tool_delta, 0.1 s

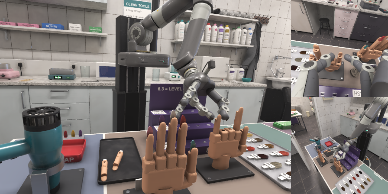R 226 153 481, 21 52 -83, -95 -8 -29, 28, tips 0 -27 176, 30 125 157, 0 25 178, -30 123 158. Camera 342, 1 22 97, 100 -5 0

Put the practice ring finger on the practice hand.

R504505484503488500501t500499500i500499501r500501499
